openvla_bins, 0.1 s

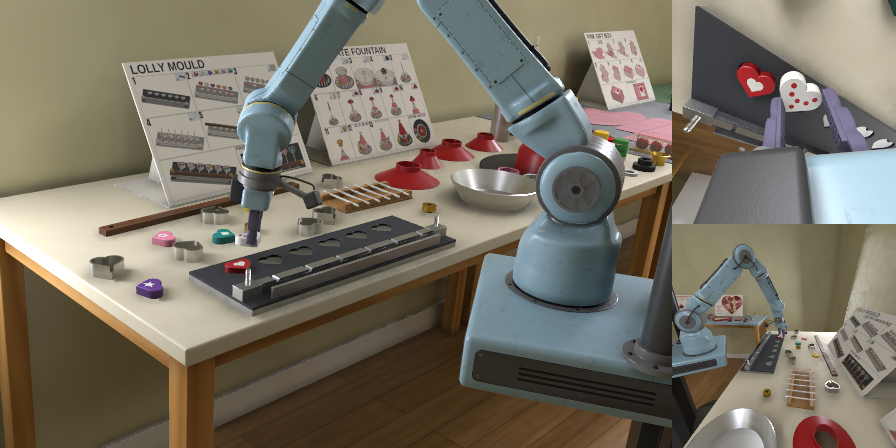R -137 19 1275, -16 93 34, 4 -34 94, 38. Base. Camera 1303, 7 -94 -34

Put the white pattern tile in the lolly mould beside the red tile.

137 132 130 128 124 126 107 128 128 128
